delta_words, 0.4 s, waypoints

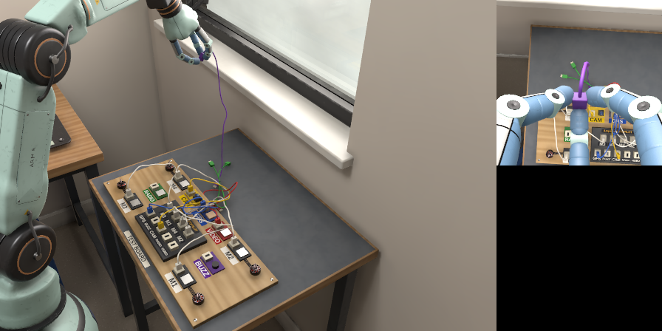R -124 514 1142, 38 88 28, 16 24 -96, 14, tips 0 -14 147, 12 8 146, -14 8 147. Base. Camera 934, 0 61 79, 100 0 0

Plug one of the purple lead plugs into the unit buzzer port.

R right 2 up 25 near 1 tipaway 1 tipright 2 close 14t500508497i490494495m511493494
